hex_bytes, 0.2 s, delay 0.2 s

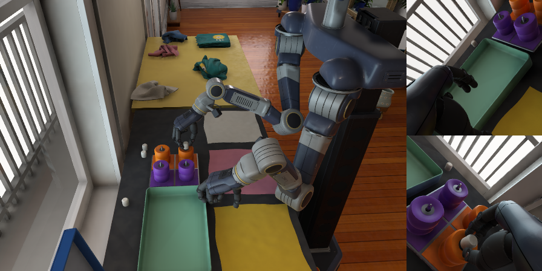R -66 743 946, -3 100 -4, -95 -4 -30, 14, tips 15 31 125, 25 62 126, 6 58 126, -10 43 56, -22 42 51. L 50 695 623, 0 100 0, 96 0 -29, 75, tips 14 -2 124, 24 -91 126, 6 -92 125, -10 -40 66, -21 -39 60. Base. Camera 848, 0 60 80, 100 0 0

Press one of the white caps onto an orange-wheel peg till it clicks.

800800800800800800C447FE7D58028028258018008288038008008008008008008008008008008008003A8800800800800800800800800800800800800800800800800800800
